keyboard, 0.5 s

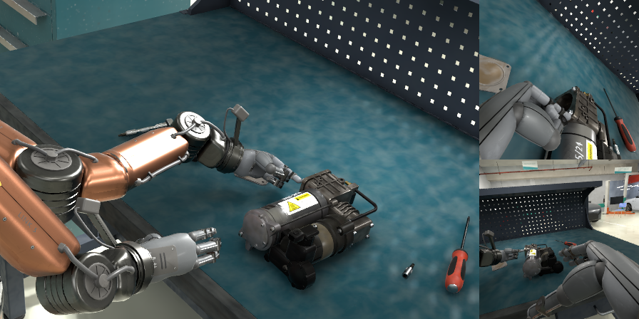R -23 697 866, 2 51 86, 98 -18 8, 81, tips 13 -10 103, 18 89 104, 3 90 105, -11 90 102. L 177 800 1189, 86 18 -48, -36 -47 -81, 0, tips 18 -37 67, 15 -38 104, 5 -37 62, -9 -34 55. Camera 874, 5 54 84, 100 -9 0

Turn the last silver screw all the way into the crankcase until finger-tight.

L> d8 f6 w8 index -1 -1 1
